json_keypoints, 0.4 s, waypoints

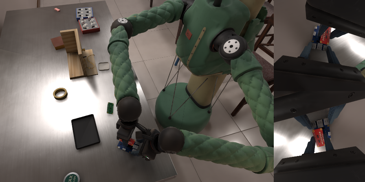R 762 426 26, 7 7 -100, 72 69 10, 29. L 736 471 21, 40 -41 -82, -72 -69 0, 49. Camera 893 754 793, -28 -56 -78, -91 41 3
{"right": {"points": [753.3, 417.4, 145.5, 744.1, 409.0, 23.7, 779.1, 442.6, 28.5]}, "left": {"points": [688.7, 521.1, 119.4, 711.5, 447.4, 21.1, 761.3, 495.3, 21.0]}}

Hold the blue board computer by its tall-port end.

{"right": {"points": [753.6, 417.5, 144.5, 740.1, 405.0, 22.1, 783.6, 446.7, 28.0]}, "left": {"points": [689.2, 521.5, 119.1, 715.5, 451.2, 20.9, 758.2, 492.2, 20.8]}}
